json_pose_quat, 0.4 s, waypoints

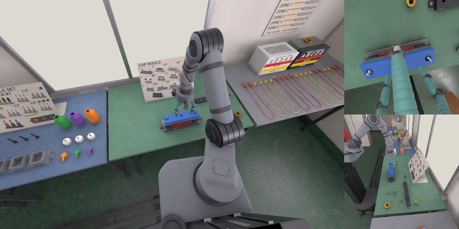R 521 18 136, 0 0 -100, 60 -80 0, 97. Base. Head -8 57. Camera 8 160 894, 54 -7 -84, -13 -99 0
{"arm": {"position": [0.521, 0.018, 0.136], "rotation": [0.002, 0.948, 0.318, 0.001], "gripper": 0.097}, "base": [0.000, 0.000, 0.000], "head": [-0.133, 0.992]}

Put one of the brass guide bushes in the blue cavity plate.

{"arm": {"position": [0.667, -0.027, 0.107], "rotation": [0.001, 0.948, 0.318, -0.001]}}
